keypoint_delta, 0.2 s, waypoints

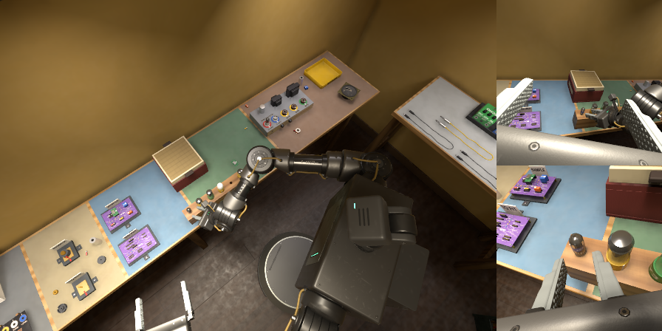R -225 1133 292, -72 62 31, 40 1 92, 33. L -228 767 -27, -34 25 91, 94 3 34, 110. Base. Camera 1279, 0 91 42, 100 -1 0

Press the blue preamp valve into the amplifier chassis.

R489505503 L500500499 B500500500
